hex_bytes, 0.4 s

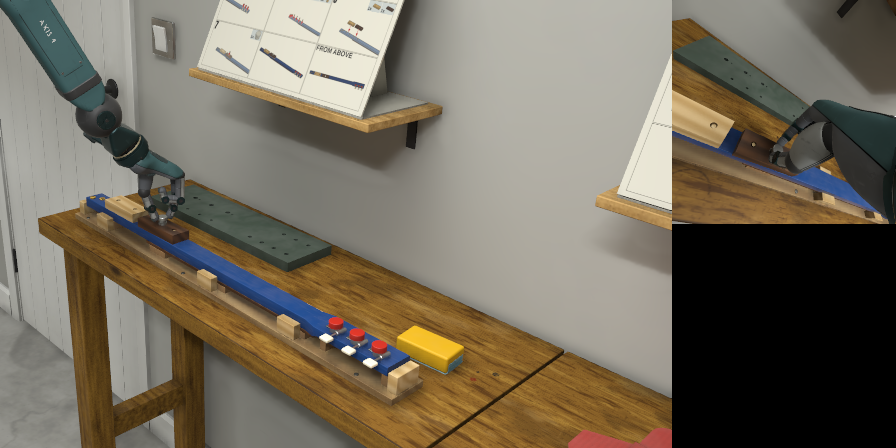R -296 587 1384, -2 100 2, 85 1 53, 5, tips 15 33 124, 15 61 126, 7 45 69. Base. Camera 1547, 2 39 92, 100 -5 0

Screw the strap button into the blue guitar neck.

800800800800800800E4678D7E6801868822804800800800800800800
